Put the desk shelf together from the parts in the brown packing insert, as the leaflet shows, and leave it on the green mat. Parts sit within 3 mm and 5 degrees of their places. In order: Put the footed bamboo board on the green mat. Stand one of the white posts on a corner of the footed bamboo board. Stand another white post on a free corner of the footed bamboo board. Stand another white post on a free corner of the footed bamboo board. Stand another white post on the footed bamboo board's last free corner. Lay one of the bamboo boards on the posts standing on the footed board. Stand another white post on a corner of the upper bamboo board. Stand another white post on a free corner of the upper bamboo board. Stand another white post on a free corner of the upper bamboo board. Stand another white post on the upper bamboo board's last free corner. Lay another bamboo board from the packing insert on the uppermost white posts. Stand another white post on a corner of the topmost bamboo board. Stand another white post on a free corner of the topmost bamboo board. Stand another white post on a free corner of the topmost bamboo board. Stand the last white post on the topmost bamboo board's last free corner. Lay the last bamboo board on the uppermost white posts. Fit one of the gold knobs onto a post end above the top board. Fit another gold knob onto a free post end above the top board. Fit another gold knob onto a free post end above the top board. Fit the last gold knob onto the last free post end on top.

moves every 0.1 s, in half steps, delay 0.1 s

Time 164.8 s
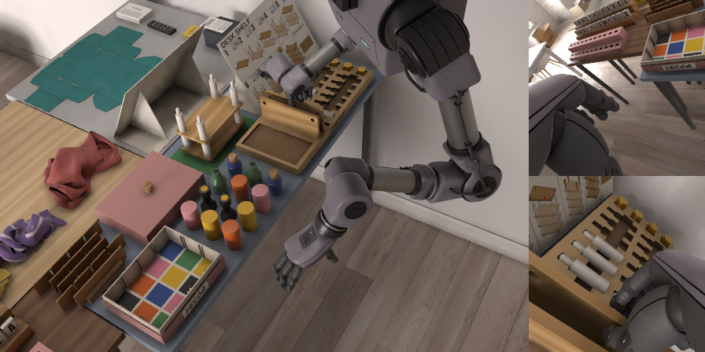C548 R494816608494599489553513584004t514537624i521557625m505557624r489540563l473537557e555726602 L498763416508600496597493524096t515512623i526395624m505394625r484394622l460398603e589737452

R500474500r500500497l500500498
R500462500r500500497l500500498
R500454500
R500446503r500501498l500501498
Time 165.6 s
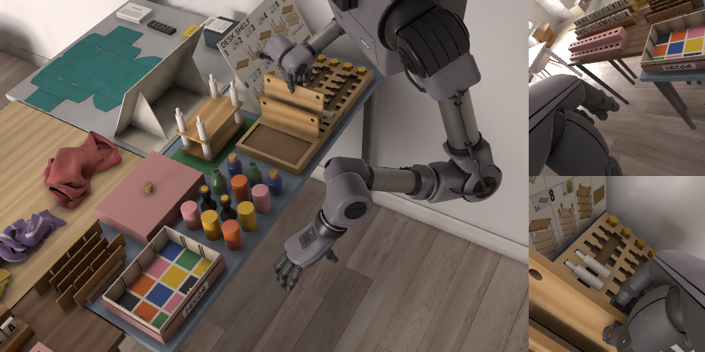C548 R494797609492599488551514585004t515538624i521557625m505557625r488541557l473538552e558716614 L498763416508600496597493524096t515512623i526395624m505394625r484394622l460398603e589737452

R465442456470482512500
R450486438456486514500r500501499l500501499
R447532435443494515500
R449554443440502515500
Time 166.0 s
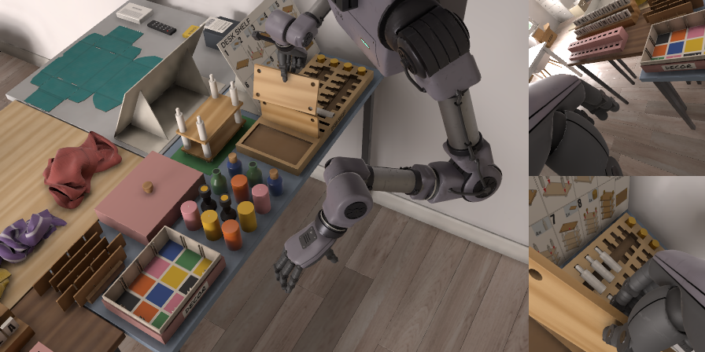C548 R488783601485594468538535586004t515538623i521557625m505557625r488542556l472539551e550699633 L498763416508600496597493524096t515512623i526395624m505394625r484394622l460398603e589737452

R450552456439510516500
R454542469439516519500
R460532480441518522500
R468524486447522528500
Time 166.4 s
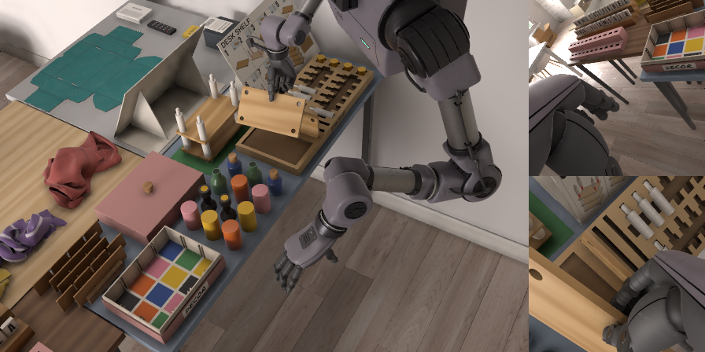C548 R477793589472568433535573559004t515538624i521557625m505557625r488543556l472540551e540694639 L498763416508600496597493524096t515512623i526395624m505394625r484394622l460398603e589737452

R473514492452526531500
R479506498459530536500
R482498501463536540500
R486492502473538539500
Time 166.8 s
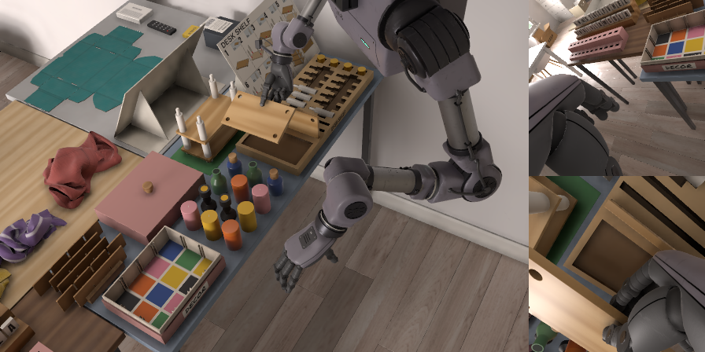C548 R470795586446532422523595522004t515538624i521557625m505557625r488543556l472540551e543695638 L498763416508600496597493524096t515512623i526395624m505394625r484394622l460398603e589737452

R489490505483536532500
R490488501488532525500
R486488502492532521500
R484488504494532520500
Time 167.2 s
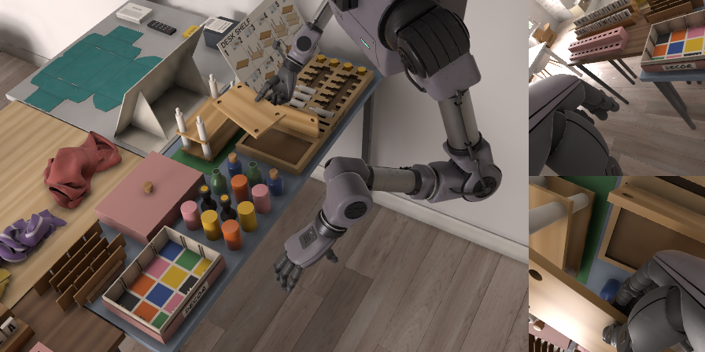C548 R466791587423504437502600504004t515538624i521557625m505557625r488543556l472540551e551699633 L498763416508600496597493524096t515512623i526395624m505394625r484394622l460398603e589737452

R481486504495534518500
R476484503495538518500
R462480506498546518500t506531485i499482492
R452480504499556517500
